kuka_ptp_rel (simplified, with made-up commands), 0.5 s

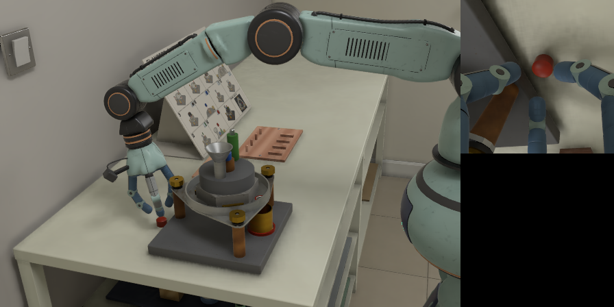R joints -8 70 45 3 72 63, 624 108 49, -21 3 -98, 54 -83 -14, 36, tips 0 -26 146, 23 13 147, -22 13 147. Torso joints 318. Base. Camera 88 1029 647, 33 -85 -41, -94 -34 -5

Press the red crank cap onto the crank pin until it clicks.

PTP_REL {A1 0.16, A2 2.67, A3 -1.41, A4 -0.05, A5 -1.22, A6 -0.55}
GRIP(36.5)
